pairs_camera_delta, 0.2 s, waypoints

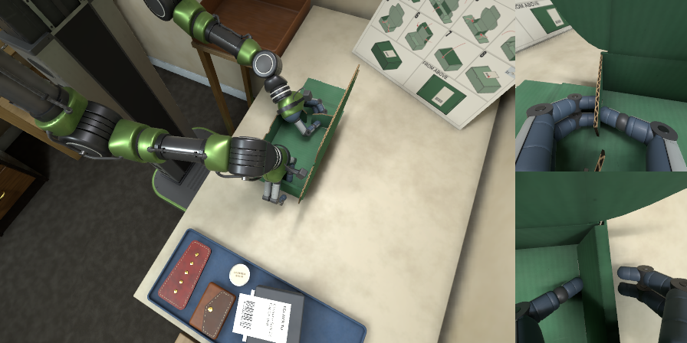R 77 51 714, 28 60 75, -48 76 -43, 42, tips 0 -31 130, 12 28 130, -12 28 130. L 194 -144 779, 85 39 37, -32 92 -24, 0, tips 0 5 125, 12 -10 131, -12 -9 129. Base. Camera 706, -9 -37 -93

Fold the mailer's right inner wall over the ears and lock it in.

R: position x=+0 y=+3 z=+2 rotation rx=-1.6 ry=-0.3 rz=+1.2 grip=-6 thumb thumb_x=+0 thumb_y=+4 thumb_z=-2 index index_x=+0 index_y=-4 index_z=+0 middle middle_x=+0 middle_y=-4 middle_z=+0 | L: position x=-2 y=+5 z=+2 rotation rx=-1.3 ry=+2.8 rz=-0.5 grip=+1 thumb thumb_x=+0 thumb_y=-11 thumb_z=-8 index index_x=+0 index_y=+14 index_z=-10 middle middle_x=+0 middle_y=+13 middle_z=-7 | base forward=+0 left=+0 turn_left=+0.0
